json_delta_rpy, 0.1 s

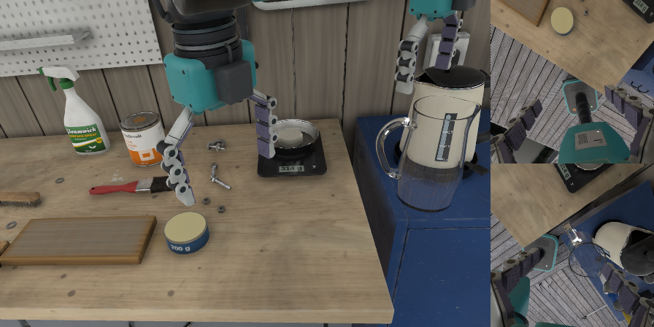R 477 -377 273, 0 0 -100, 0 -100 0, 116. L 524 13 266, 0 0 -100, 0 -100 0, 116. Camera 221 208 527, 67 -49 -56, -65 -76 -11

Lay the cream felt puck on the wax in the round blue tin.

{"right": {"position": {"x": 13.1, "y": 0.9, "z": 0.0}, "rotation": {"roll": 0.0, "pitch": -0.5, "yaw": -0.5}}, "left": {"position": {"x": 1.9, "y": 13.7, "z": -0.8}, "rotation": {"roll": 0.0, "pitch": 0.0, "yaw": 1.5}}}
